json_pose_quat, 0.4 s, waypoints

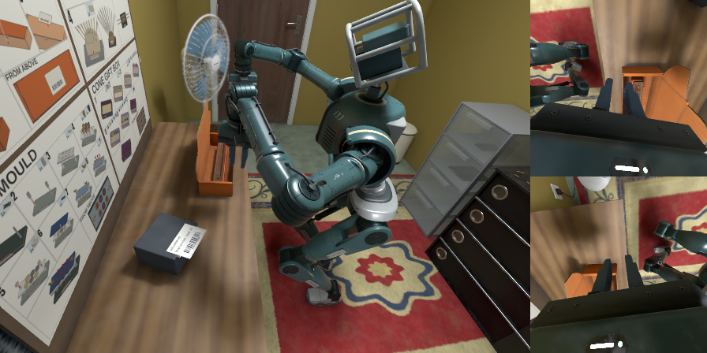R 492 -147 162, 1 2 -100, -92 -40 -1, 24. L 398 257 161, 1 -1 -100, 100 0 1, 22. Base. Camera 261 865 634, 6 -77 -64, -98 -17 11
{"right": {"position": [0.492, -0.147, 0.162], "rotation": [0.010, -0.837, 0.548, 0.002], "gripper": 0.024}, "left": {"position": [0.398, 0.257, 0.161], "rotation": [0.006, 0.707, 0.707, 0.001], "gripper": 0.022}, "base": [0.000, 0.000, 0.000]}

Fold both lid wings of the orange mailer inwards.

{"right": {"position": [0.492, -0.148, 0.162], "rotation": [0.009, -0.836, 0.549, 0.002]}, "left": {"position": [0.397, 0.257, 0.161]}, "base": [-0.022, -0.015, 0.190]}
